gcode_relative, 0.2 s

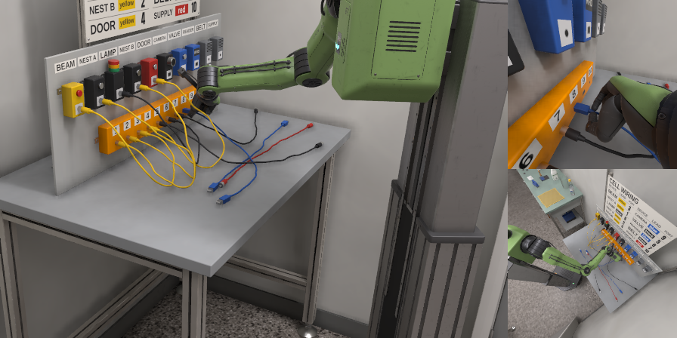R 404 -664 74, 42 -30 -86, -48 -87 7, 0, tips 17 36 105, 19 56 107, 6 43 68, -10 40 62. Base. Camera 396 1115 676, -10 -91 -40, -100 8 6

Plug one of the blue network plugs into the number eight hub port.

G91 G1 X-1.4 Y-0.7 Z-0.4 A-0.2 B0.0 C-0.2 S11.0
M100 (thumb) 0.1 -3.0 0.7
M100 (index) -0.2 4.6 -0.1
M100 (middle) 0.0 -1.6 2.2
M100 (ring) 0.0 1.0 2.6
M100 (base) 0.2 0.0 0.1
